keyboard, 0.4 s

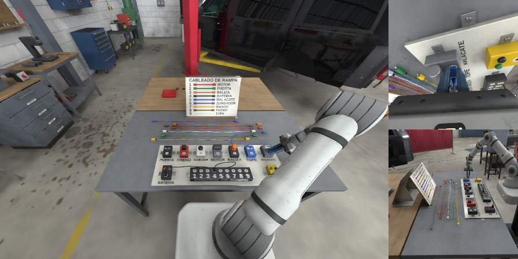R 472 654 452, -54 84 9, -17 -1 -99, 13. Base. Head 0 46. Camera 1560, 0 72 70, 100 0 0

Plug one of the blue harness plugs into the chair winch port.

> z15
